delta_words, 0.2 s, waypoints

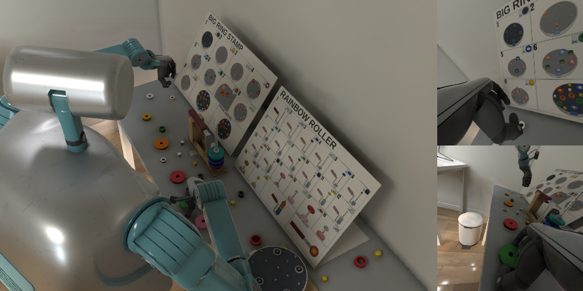R -85 1179 891, -31 95 0, 2 0 100, 26, tips 17 19 106, 17 75 107, 6 44 69. L -154 1099 1360, 30 95 -9, -28 0 -96, 12, tips 18 -28 107, 17 -66 107, 6 -44 75. Base. Camera 1975, 1 72 69, 100 -1 0

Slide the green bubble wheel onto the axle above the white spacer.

R up 9 close 15t500504499i501496499m500500497 L right 0 tipaway 0 open 1t500500499i500500500m500500500 B500500500
